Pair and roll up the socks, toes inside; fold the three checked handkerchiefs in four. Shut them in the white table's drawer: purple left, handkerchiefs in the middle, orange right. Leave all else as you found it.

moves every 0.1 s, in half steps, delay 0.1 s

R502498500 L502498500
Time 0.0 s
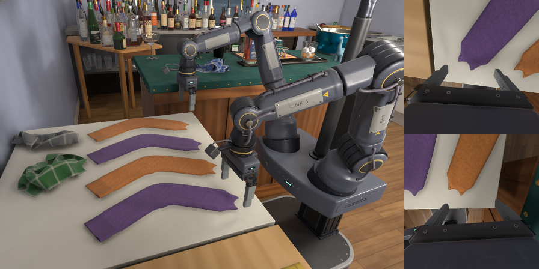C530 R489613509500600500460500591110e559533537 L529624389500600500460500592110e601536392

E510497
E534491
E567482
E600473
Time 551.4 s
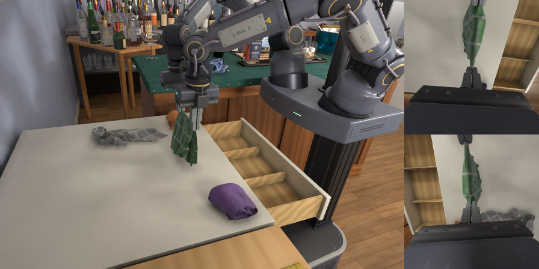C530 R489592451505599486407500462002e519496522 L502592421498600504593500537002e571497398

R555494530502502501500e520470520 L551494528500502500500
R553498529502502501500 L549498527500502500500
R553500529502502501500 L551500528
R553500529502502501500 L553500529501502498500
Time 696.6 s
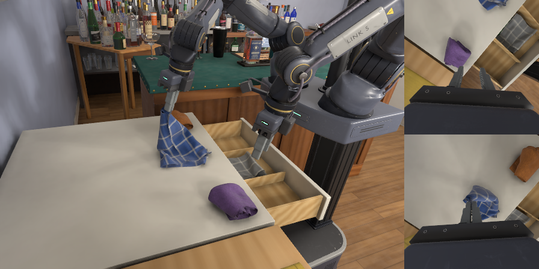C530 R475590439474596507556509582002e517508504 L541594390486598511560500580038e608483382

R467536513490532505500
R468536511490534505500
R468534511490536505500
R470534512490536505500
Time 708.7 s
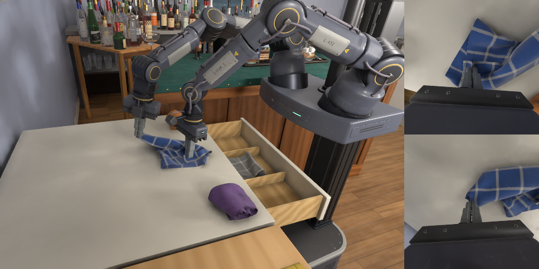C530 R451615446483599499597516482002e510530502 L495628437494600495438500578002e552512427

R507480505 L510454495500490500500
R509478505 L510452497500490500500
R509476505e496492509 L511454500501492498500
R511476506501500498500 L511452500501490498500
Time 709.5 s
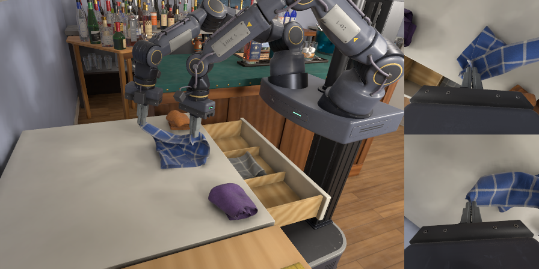C530 R454602449486599499598513482002e510521508 L499605436496600495422500562002e561496426

R520444514500500496500 L516434502503476499500
R519440518500500496500 L516434502501476498500
R521438517500500496500 L516434502501476498500
R525440518500500496500 L518434503501478498500
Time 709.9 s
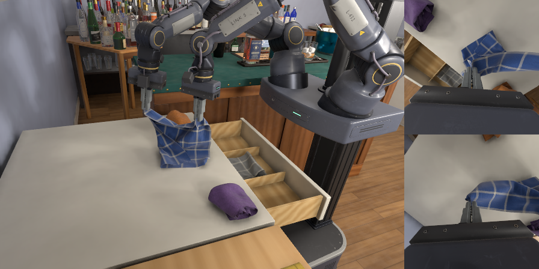C530 R458592452489599498598510482002e512514512 L502593437497600496413500549002e566489426

R529438520500500496500e510466530 L522432504503484499500
R530440522500502496500 L524436505
R530442522 L525440507500502500500
R533444521 L526444510498508499500
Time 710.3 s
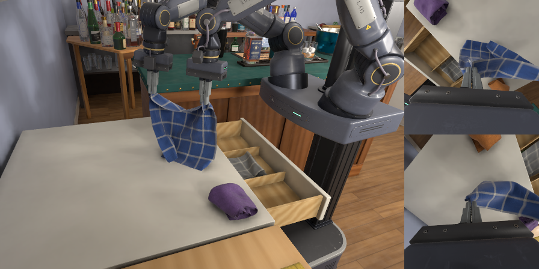C530 R464577457492600498598508482002e515503520 L507577438498600497409500541002e575480426

R536446524498502499500 L529446509498510499500
R539446526499502497500 L531446510500512500500
R541448526499502497500 L532450510500510500500
R541450526e521468534 L532454510498510499500
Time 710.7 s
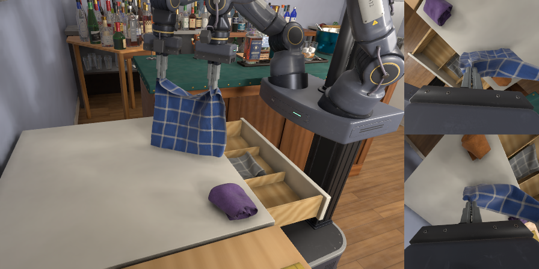C530 R472566462493600497598507480002e521494527 L513566440498600496413500549002e584474426

R543452527499502497500 L534454513498510499500
R545458528 L536458512500510500500
R548460527499502497500 L539460510499512502500
R549466527499504497500 L539466510499512502500
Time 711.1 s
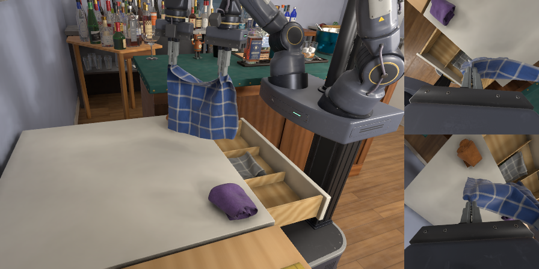C530 R481557468494600496598505479002e528486535 L520557442497600496417500556002e592469425

R548470527 L538472512498512499500
R548474527 L538474512498512499500
R549478527499504497500e532476534 L541476511499510502500
R549480527e532478534 L541480509499510502500
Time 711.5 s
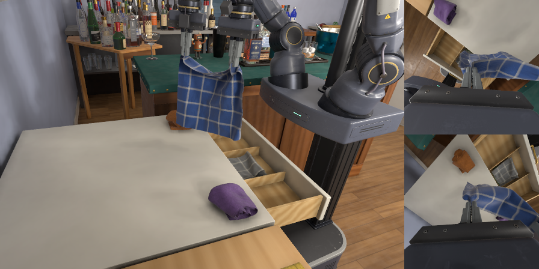C530 R491551474495600495597504477002e535479542 L528551445496600495422500562002e600465424

R542484520 L533486508500508500500
R529490513500502500500 L523492507498506499500
R515496506 L512496502
hold
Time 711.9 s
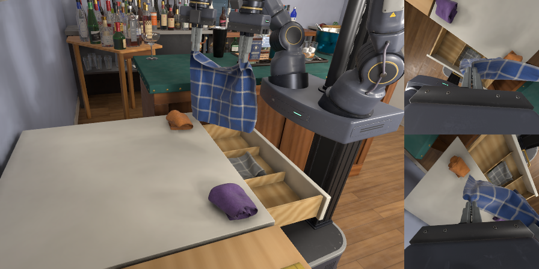C530 R497549477495600495597504475002e540476546 L533549446495600494425500566002e605464423

hold
hold
hold
hold
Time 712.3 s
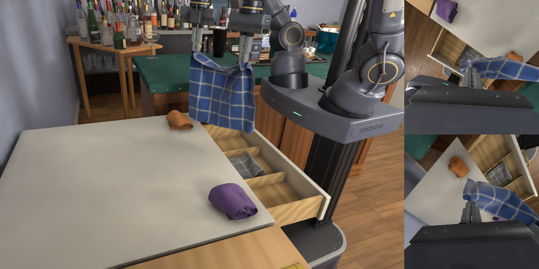C530 R497549477495600495597504475002e540476546 L533549446495600494425500566002e605464423

hold
hold
hold
hold
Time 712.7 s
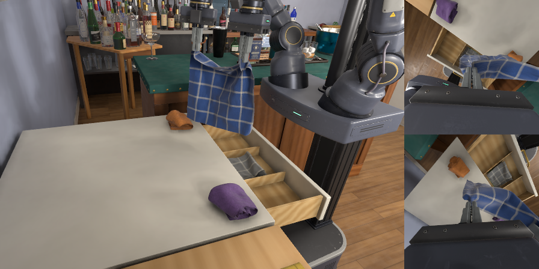C530 R497549477495600495597504475002e540476546 L533549446495600494425500566002e605464423

hold
hold
hold
hold
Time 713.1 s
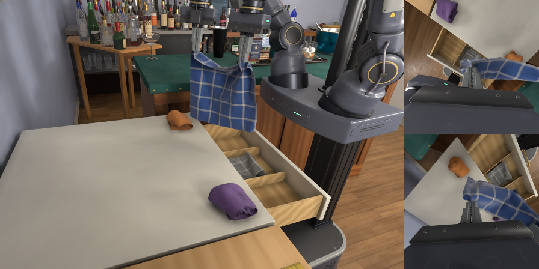C530 R497549477495600495597504475002e540476546 L533549446495600494425500566002e605464423

hold
hold
hold
hold
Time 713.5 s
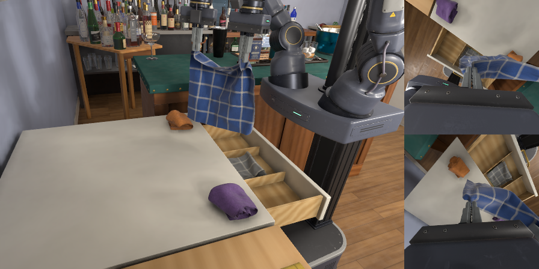C530 R497549477495600495597504475002e540476546 L533549446495600494425500566002e605464423

hold
hold
hold
hold
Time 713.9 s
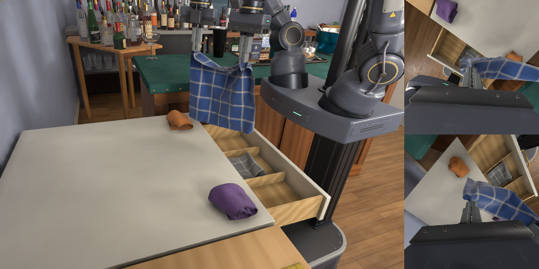C530 R497549477495600495597504475002e540476546 L533549446495600494425500566002e605464423

hold
hold
hold
hold
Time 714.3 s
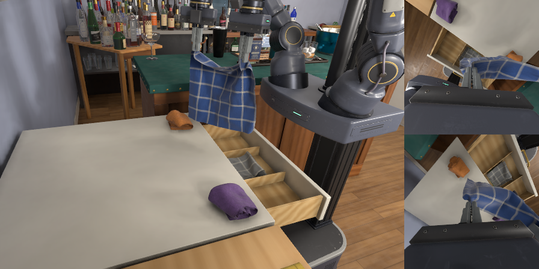C530 R497549477495600495597504475002e540476546 L533549446495600494425500566002e605464423

hold
hold
hold
hold
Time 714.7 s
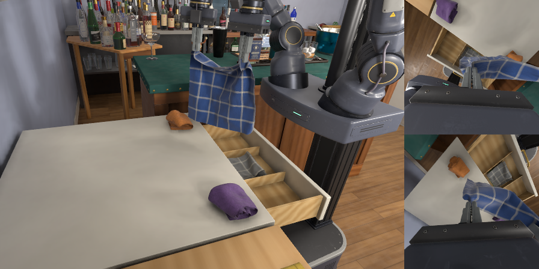C530 R497549477495600495597504475002e540476546 L533549446495600494425500566002e605464423

hold
hold
hold
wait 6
R510504502499500497500 L510504502
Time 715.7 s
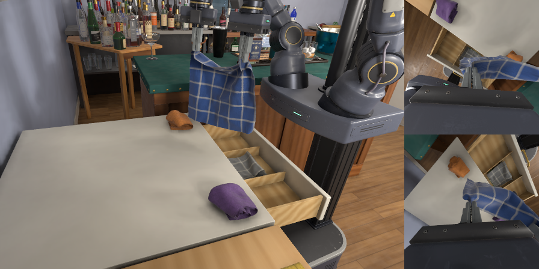C530 R497549477495600495597504475002e540476546 L533549446495600494425500566002e605464423

R518510505499498497500 L519510505
R523518507499498497500 L525518507
R525524507497498497500 L524526505
R516532502495498496500 L515532499
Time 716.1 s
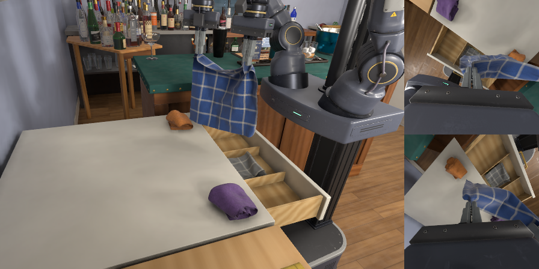C530 R501553478497600494597501477002e542476548 L537553447495600494425500566002e606463423

R503538497494498498500 L506536496
R497540492496500500500 L498538493499502502500
R493538491495500502500 L494540489
R487540482495500502500e470522495 L487542482497500503500
